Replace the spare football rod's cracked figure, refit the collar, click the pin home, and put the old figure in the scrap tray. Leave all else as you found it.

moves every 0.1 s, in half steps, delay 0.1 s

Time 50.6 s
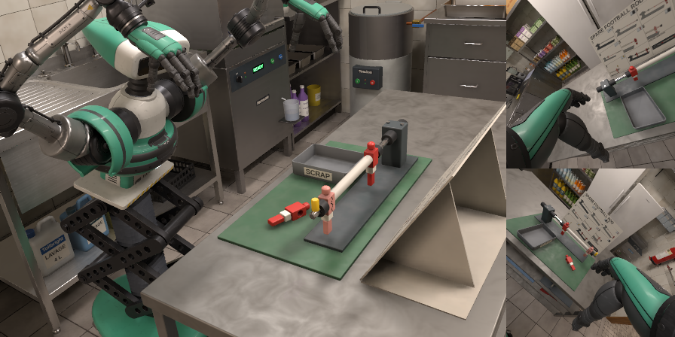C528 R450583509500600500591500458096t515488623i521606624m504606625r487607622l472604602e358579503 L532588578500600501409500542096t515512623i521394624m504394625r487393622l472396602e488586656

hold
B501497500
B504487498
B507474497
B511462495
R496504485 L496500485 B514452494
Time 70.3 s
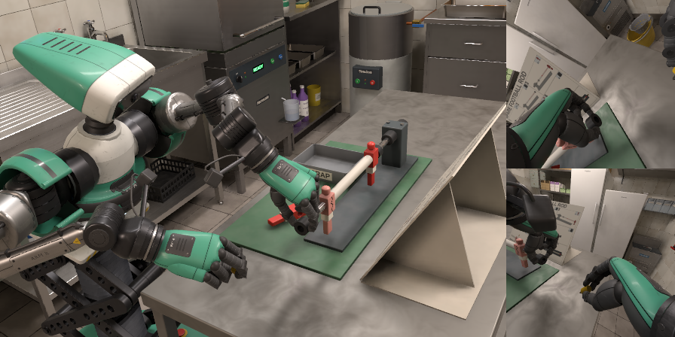C528 R478636420544583533585472456006t516536624i524557626m506557625r490543556l478542551e354627416 L506639449519596519427500569012t515472624i515434625m506457565r491460558l479460553e472604541

L472530498500540500500
L472534498498542501500m500499499r499499499l500499499
L474538496498542501500e529516533
L479554498500540500500
L483564499500538500500m500499499r500499499l500499500
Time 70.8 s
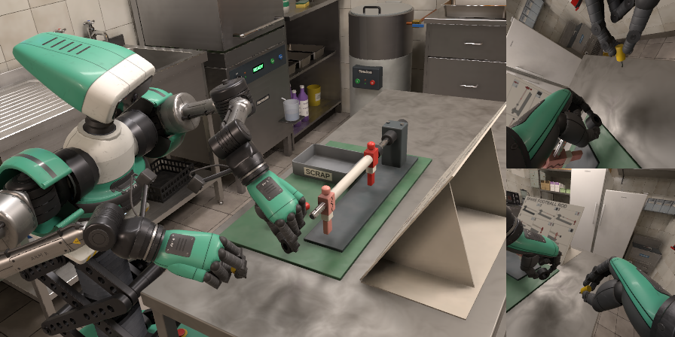C528 R478636420544583533585472456006t516536624i524557626m506557625r490543556l478542551e354627416 L500649448525596511457501590012t515472624i515434625m506456563r490458557l478459551e480608550

L487560500501526502500
L494544500t501491498i502509498
L498522501500502500500t500497499i500503499
Lt500501500i500499500m500501501r500501500l500501500
Lt500501500i500499500
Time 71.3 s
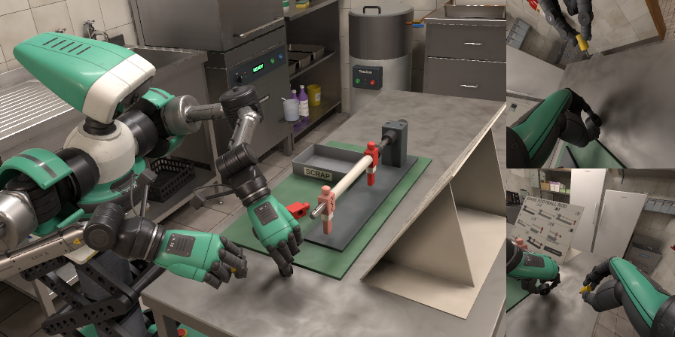C528 R478635420544583533585472456006t516536624i524557626m506557625r490543556l478542551e354627416 L498658448525596509468500595014t515473624i515432625m506455563r490458556l478458551e483613552

R500500500 Lt500502500i500498500
Lt500502500i500498500
Lt500506500i500495500m500500502r500500502l501500501
L500498500t500509500i500492500m500501506r500501504l501502503
Lt500507500m500500506l501502505
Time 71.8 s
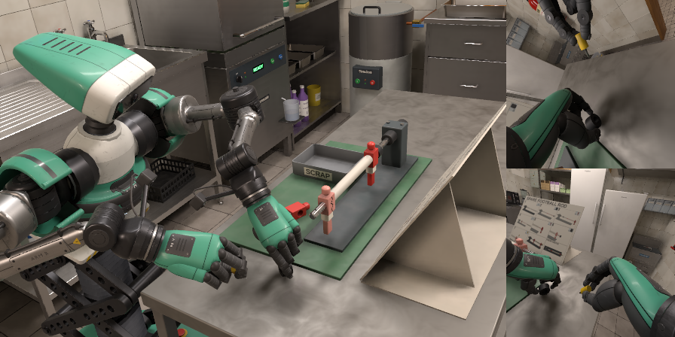C528 R478636420544583533585472456006t516536624i524557626m506557625r490543556l478542551e354627416 L498659448525596509467500595023t515480624i515426625m506456566r490459558l478460552e483614552

Lm500500506r500501506l500501503
Lm500500505l500500502
Rt500513496i498493497 L501482502498500501500r500500504l500500502
L504452505497498503500
L512424511494492506500m500500501r500500502l501500502e497468511
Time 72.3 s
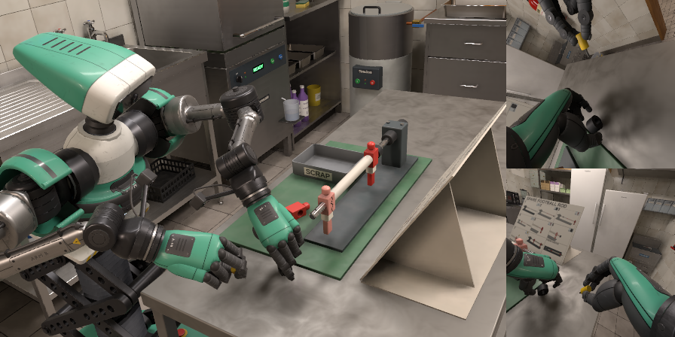C528 R478636420544583533585472456006t516535624i524557625m506557625r490543556l478542551e354627416 L498656448525597508467501595028t515484624i515423625m506457573r490460565l478461557e483612553

L518414517493488511500r500500501
L524412524488484516500l500500502
L532416530485480519500
L538428534484478522500l500500501
L538440536482476524500
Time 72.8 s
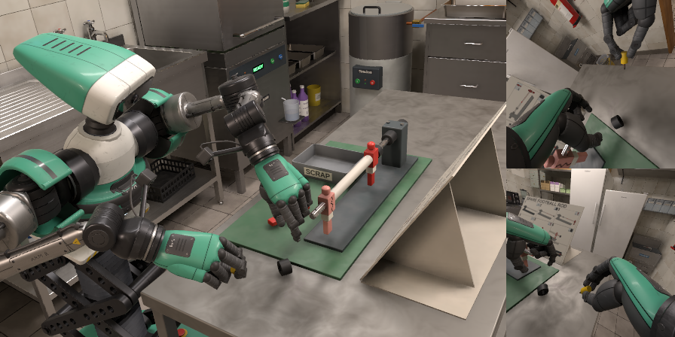C528 R478636420544583533585472456006t515535624i523557625m506557625r490543556l478542551e354627416 L504636453512599501455504589029t515484624i515423625m506457574r490460566l478461559e484606558

L538454534482476524500e509492537
L538464534482476522500
L538472534482476522500
L536480535482476522500
L538484536482476522500
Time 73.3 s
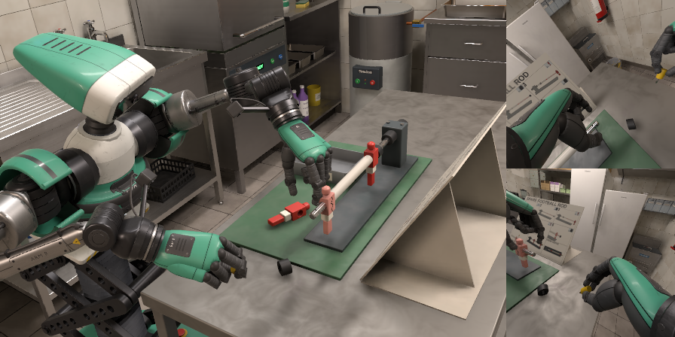C528 R478636420544583533585472456006t515535624i523557625m506557625r490543556l478542551e354627416 L513625461492599486436506576029t515484624i515423625m506457574r490460566l479461559e487606567

L538486536482478522500
L536490535482478524500
L536492535482476524500
L527494527487480519500
L513496515
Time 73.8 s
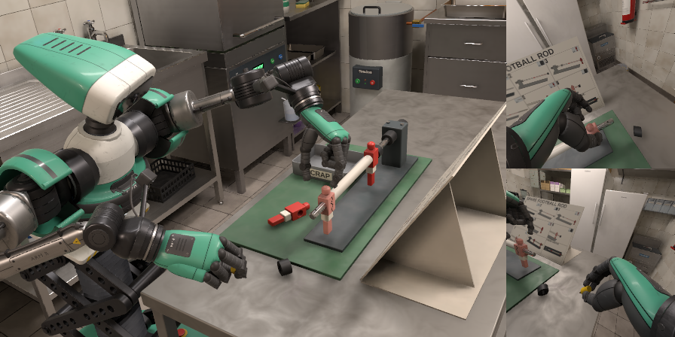C528 R478636420544583533585472456006t515535624i523557625m506557625r490543556l478542551e354627416 L522622469477592468420501560029t515484624i515423625m506457574r490460566l479461559e490610576

hold
hold
L500518500500500500500t500497500i500503500
L502538499498500501500t500498500i500502500e503514518
L503552501t501492499i501508499m500500499r500500499l500500499
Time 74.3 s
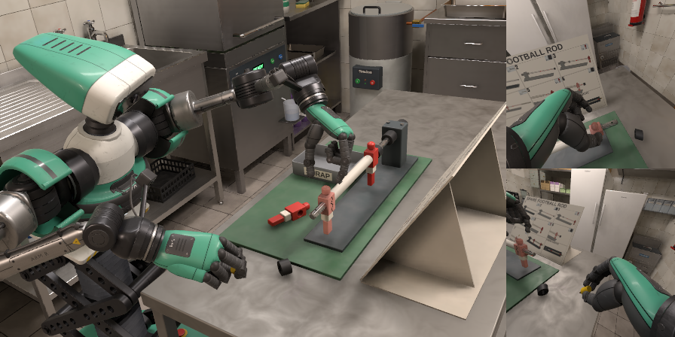C528 R478636420544583533585472456006t515535624i523557625m506557625r490543556l478542551e354627416 L523626469476591466419501559026t515482624i515425625m506457574r490460566l479461559e490612578

L500546500t500496500i500504500m499500500r499500500l501500500
L498538501t500496500i500504500r500500501
L500524500t500498501i500503501m500500501r500500501l500500501
L500514500t500497500i500504500
Lt500496500i500505500
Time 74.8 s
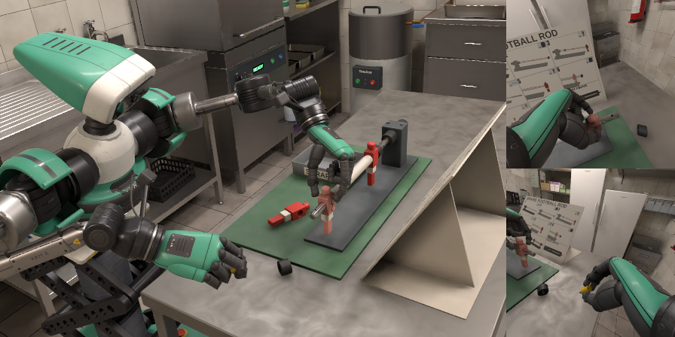C528 R478636420544583533585472456006t515535624i523557625m506557625r490543556l478542551e354627416 L523634469475591465419501559017t515476624i515430626m506457574r490460567l479461560e491615580

Lt500495500i500505500
Li500505500
Lt500496500i500505500
Lt500498499i500503499
L497498499t500491497i501509497m500500498r500500498l501500498
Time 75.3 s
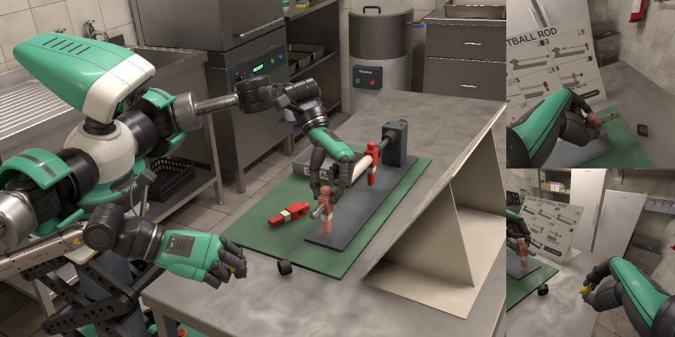C528 R478636420544583533585472456006t515535624i523557625m506557625r490543556l478542551e354627416 L523634469475591465419501559010t515472625i515436626m506457574r490460567l478461560e491615580

L486498483t501484496i502515495m500500497r500500497l501500497
L474498464t502481494i503517494m500500497r500500497
L467498454i503517494m500500497r500500497l501500497
L466498452i503518494m500500497r500500497
L466498452m500500497r500500497l500500498
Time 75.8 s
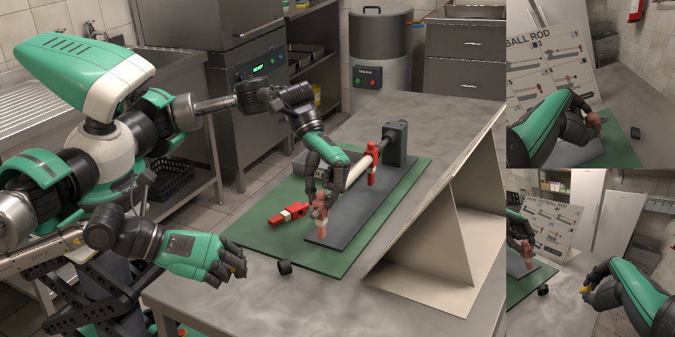C528 R478636420544584533585472456006t515535624i523557625m506557625r490543556l478542551e354627416 L518634462475591466419500559008t515470624i516437625m506456570r490460563l479461556e490615573

L467498454m500500497r500500497l500500498e490488461
L463498455501502496500e489484464
L458498459504504492500m500500497r500499497l500499498
L457498482512510484500
L458496507518516476500m500500497l500499498
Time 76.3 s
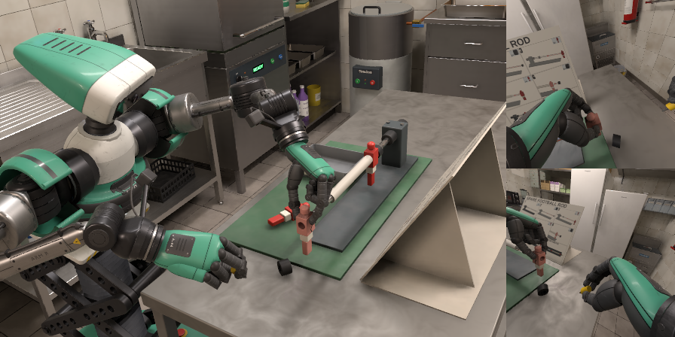C528 R478636420544584533585472456006t515535624i523557625m506557625r490543556l478542551e354627416 L509634451478592468420502561008t515470624i516437625m507456566r490460558l479460553e487611564

L463496524518520471500t502483495m500499498r500499499
L468498531518522471500
L475502541521520473500
L485502553521520473500m500499499r499499499l500499499
L500504575520520471500e506482559
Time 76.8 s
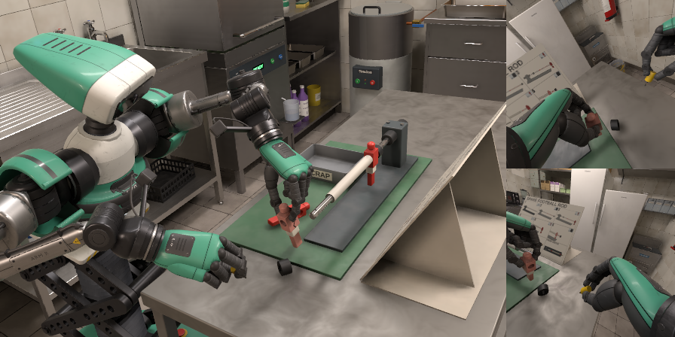C528 R478636420544583533585472456006t515535624i523557625m506557625r490543556l478542551e354627416 L501635460498599486434509574009t515470624i516437625m507455563r490459557l478459551e488607570

L517504595520520471500e508486579
L525506609523520472500e505494591
L528510611523520472500e502504589
L527510609523520472500e497506593
L527512609521520473500e492512595
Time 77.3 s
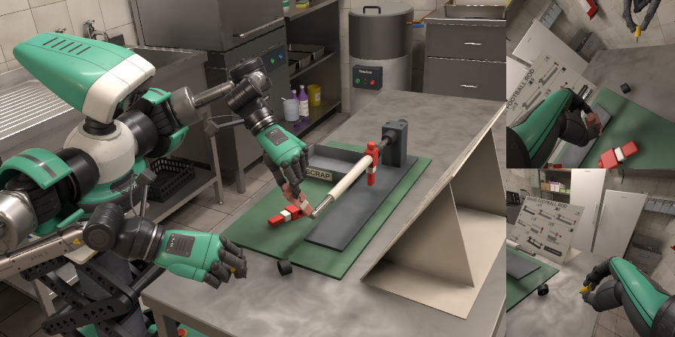C528 R478636420544583533585472456006t515535624i523557625m506557625r490543556l478542551e354627416 L508637485523597501451511587009t515470624i516437625m507455563r490458556l478458551e489606592

L524514606521520473500e486512590
L518526599523520472500e483518587
L510534587523520472500
L503544577521520473500
L496548556517514480500
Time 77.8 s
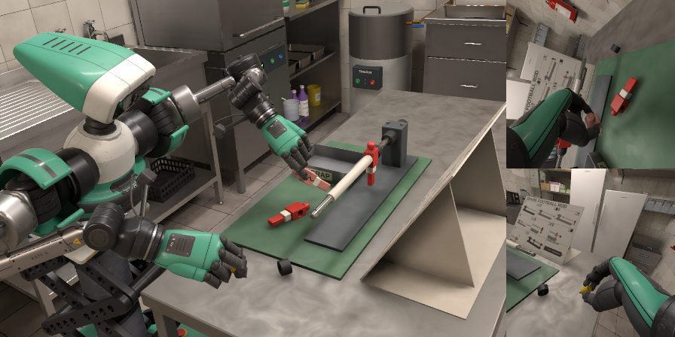C528 R478636420544583533585472456006t515535624i523557625m506557625r490543556l478542551e354627416 L514644512551585512472504596009t515470624i516437625m507455563r490458556l478458551e485611614

L494544533511508488500
L491542513505504494500
L490538501
L489536497
L489532497t501487496i502514496r500499500
